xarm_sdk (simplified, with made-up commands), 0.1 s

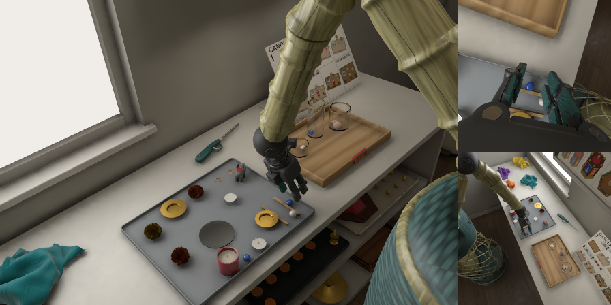R 602 -204 63, 1 -36 -93, -100 -3 0, 41. Base. Camera 3 439 876, 64 -46 -61, -63 -77 -8
arm.set_servo_cartesian([602.3, -204.0, 63.2, 179.9, -21.3, -88.0])
arm.set_gripper_position(314)
base.move(0.0, 0.0, 0.0)

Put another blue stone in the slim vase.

arm.set_servo_cartesian([602.8, -202.7, 62.7, 179.9, -21.1, -88.0])
